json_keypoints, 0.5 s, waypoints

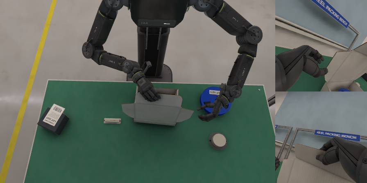R 521 14 314, 54 68 -49, 65 4 76, 0, tips 14 35 103, 17 46 105, 4 43 104, -10 40 100, -24 41 92. L 549 232 197, 9 -94 -34, -98 -3 -18, 24, tips 13 -21 104, 18 -58 105, 3 -58 105, -10 -58 102, -23 -60 92. Base. Camera 891 -56 1194, -41 -3 -91, -4 100 -1
{"right": {"points": [456.7, -68.4, 372.9, 514.9, 13.2, 306.2, 527.8, 14.0, 321.4], "thumb": [14.5, 34.9, 103.3], "index": [17.4, 45.6, 105.5], "middle": [3.8, 42.7, 104.0], "ring": [-10.0, 39.9, 100.4], "little": [-23.6, 40.6, 91.5]}, "left": {"points": [537.6, 344.3, 238.1, 527.4, 231.3, 193.4, 570.4, 232.8, 201.3], "thumb": [12.6, -21.3, 104.3], "index": [17.9, -57.7, 105.5], "middle": [3.4, -57.6, 104.9], "ring": [-10.2, -58.4, 102.3], "little": [-22.8, -59.6, 91.7]}, "base": [0.0, 0.0, 0.000]}

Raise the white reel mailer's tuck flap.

{"right": {"points": [431.6, -70.9, 318.6, 509.3, 14.7, 284.9, 514.9, 14.8, 304.1], "thumb": [16.6, 62.6, 87.4], "index": [16.4, 27.7, 96.0], "middle": [4.3, 37.8, 101.5], "ring": [-10.0, 40.3, 100.5], "little": [-22.9, 40.7, 91.5]}, "left": {"points": [539.2, 343.8, 237.6, 529.1, 230.8, 192.8, 572.1, 232.3, 200.6], "thumb": [12.7, -21.0, 104.4], "index": [17.9, -57.2, 104.9], "middle": [3.4, -58.6, 105.2], "ring": [-10.2, -58.6, 102.4], "little": [-22.8, -59.5, 91.7]}, "base": [0.1, 0.0, 0.000]}
